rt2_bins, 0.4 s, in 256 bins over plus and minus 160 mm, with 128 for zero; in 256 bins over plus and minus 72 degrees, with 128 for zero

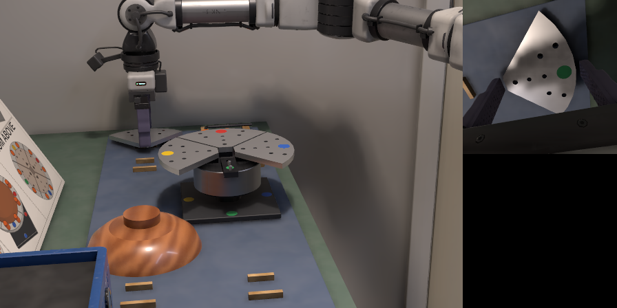R 831 -278 35, 1 -1 -100, 15 -99 1, 95. Camera 589 959 446, 6 -94 -35, -100 -6 -3

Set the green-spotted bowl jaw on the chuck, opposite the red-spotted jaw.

0 128 128 125 128 128 128 73
